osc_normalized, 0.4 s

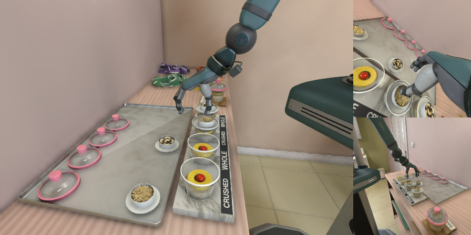R 275 392 123, 0 0 -100, 51 86 0, 65, tips 15 7 125, 21 87 126, 4 87 125. Base. Camera -215 596 375, 85 -25 -46, -30 -95 -2

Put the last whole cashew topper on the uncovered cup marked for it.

[0.027, 0.472, -0.205, 0.001, -0.003, 0.106, -0.36, 0.000, 0.000, 0.000, 0.000, 0.000, 0.000, 0.000, 0.000, 0.000, 0.000, 0.000, 0.000]
